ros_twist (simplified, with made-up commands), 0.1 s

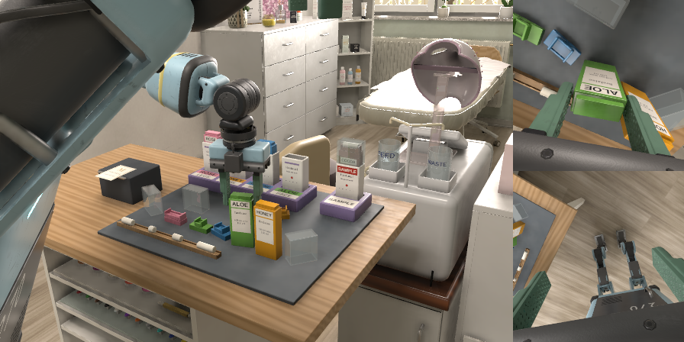R 431 32 506, 0 0 -100, 0 -100 0, 110. L 396 426 110, 0 0 -100, 89 -46 0, 55. Base. Camera 288 -479 534, 14 92 -37, 99 -17 -4

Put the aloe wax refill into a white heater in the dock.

right_twist: {linear: {x: 0.000, y: 0.000, z: 0.000}, angular: {x: 0.00, y: 0.00, z: 0.00}}
right_gripper: {position: 0.110}
left_twist: {linear: {x: 0.000, y: 0.000, z: 0.000}, angular: {x: 0.00, y: 0.00, z: 0.00}}
left_gripper: {position: 0.047}
cmd_vel: {linear: {x: 0.000, y: 0.000}, angular: {z: 0.00}}
